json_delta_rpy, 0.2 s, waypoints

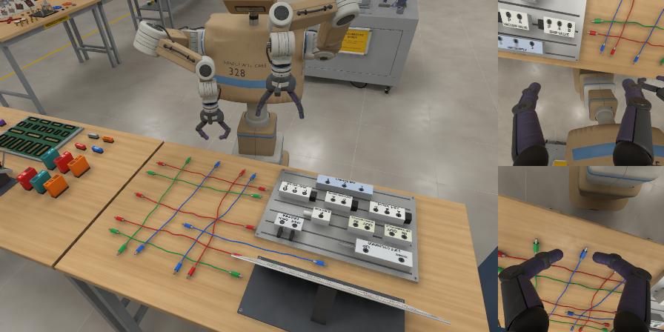R 303 -132 99, 0 -1 -100, -5 100 -1, 42, tips 0 -35 135, 0 24 131. L 385 137 294, 0 0 -100, 0 -100 0, 126, tips 0 75 146, 0 -74 147. Base. Camera 1267 199 871, -72 -15 -68, -16 99 -4

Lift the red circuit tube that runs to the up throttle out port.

{"right": {"position": {"x": -0.7, "y": 4.7, "z": -26.2}, "rotation": {"roll": 0.2, "pitch": -0.4, "yaw": 0.4}, "grip": 0.25, "thumb": {"thumb_x": 0.0, "thumb_y": 7.9, "thumb_z": -4.8}, "index": {"index_x": 0.0, "index_y": -3.0, "index_z": 0.1}}, "left": {"position": {"x": -0.1, "y": 0.2, "z": 0.2}}}
